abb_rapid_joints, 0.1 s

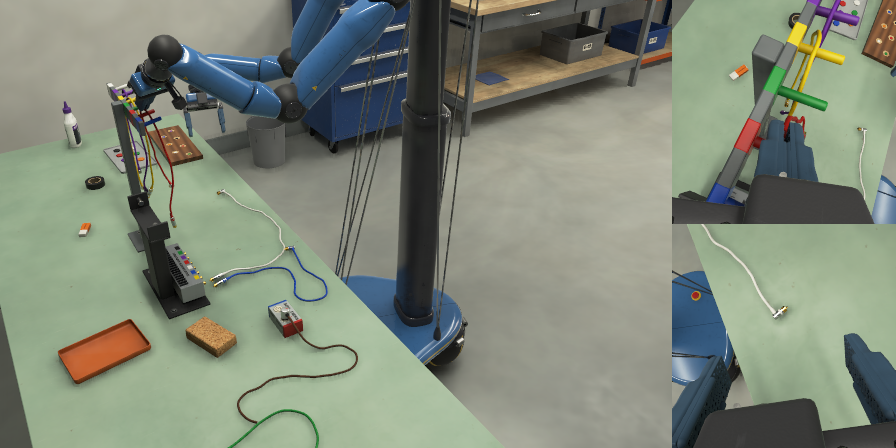R joints 18 21 75 34 -107 -104, 534 -240 185, -2 57 -82, 100 4 0, 94. L joints 5 40 87 39 -102 -47, 693 128 443, 35 -59 -73, -86 -51 1, 3. Torso joints 833. Base. Camera 588 1715 1056, -20 -81 -54, -97 25 -2
T_ROB_R: MoveAbsJ [18.4,20.9,75.2,34.1,-106.6,-103.8], vmax, fine, tool0;
T_ROB_R: g_MoveTo 93.8;
T_ROB_L: MoveAbsJ [4.6,40.1,87.2,38.8,-101.9,-46.5], vmax, fine, tool0;
T_ROB_L: g_MoveTo 2.9;
Set_torso [833.2];
Set_base [0.0,0.0,0.0];

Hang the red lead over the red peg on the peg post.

T_ROB_R: MoveAbsJ [18.4,20.8,75.4,34.1,-106.8,-103.8], vmax, fine, tool0;
T_ROB_L: MoveAbsJ [5.0,41.0,85.2,39.9,-102.0,-49.6], vmax, fine, tool0;
T_ROB_L: g_MoveTo 13.9;
Set_base [-0.1,-0.1,0.0];
